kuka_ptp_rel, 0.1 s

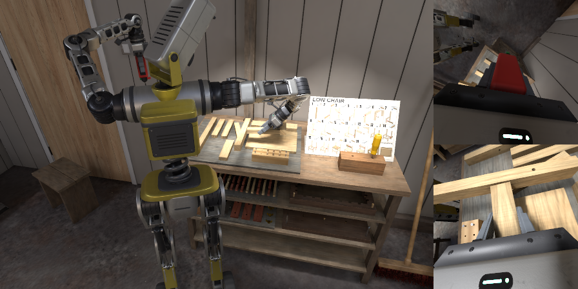R joints 66 79 -107 68 -23 64 -113, 373 -447 869, 21 70 -68, 93 -37 -9, 45. L joints 124 24 -103 75 -59 99 141, 479 116 1226, 0 -2 -100, 100 1 0, 42. Torso joints 471. Base. Camera -902 -38 1620, 84 -11 -53, -16 -99 -4

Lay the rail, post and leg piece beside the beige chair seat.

R: PTP_REL {A1 -2.57, A2 -0.56, A3 0.14, A4 -2.72, A5 3.80, A6 0.58, A7 -4.15}
R: GRIP(34.9)
L: GRIP(31.8)
